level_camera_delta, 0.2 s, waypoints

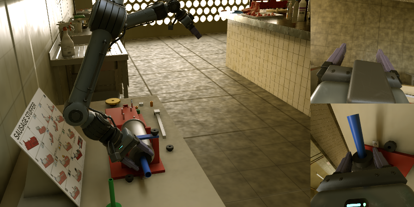R -65 568 931, 64 73 24, -72 68 -15, 61. L 218 296 1793, 62 77 18, 17 10 -98, 94. Base. Camera 643, -1 37 93, 100 4 0

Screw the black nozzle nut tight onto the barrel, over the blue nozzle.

R498500510501497514484 L500500500 B500500500
